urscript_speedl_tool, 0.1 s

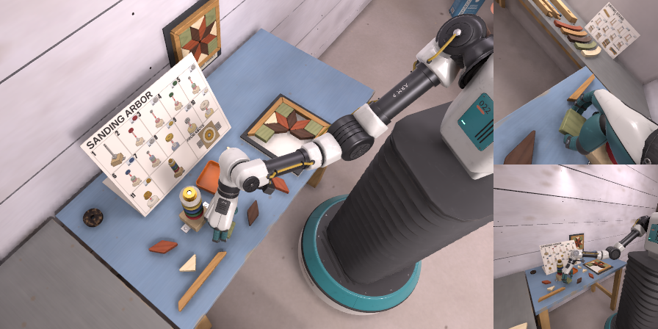R -31 1012 342, 0 100 0, -37 0 -93, 46, tips 15 16 124, 24 77 125, 6 77 125, -10 41 60, -21 40 54. Base. Camera 1051, 2 88 48, 100 -3 0

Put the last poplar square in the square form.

speedl(in_tool([0.019, -0.066, -0.082, -0.01, 0.01, 0.09]), a=5)
rq_move(171)
set_thumb([0.000, 0.000, 0.000])
set_index([0.000, 0.000, 0.000])
set_middle([0.000, 0.000, 0.000])
set_ring([0.000, 0.000, 0.000])
set_little([0.000, 0.000, 0.000])
set_base([0.000, 0.000, 0.00])
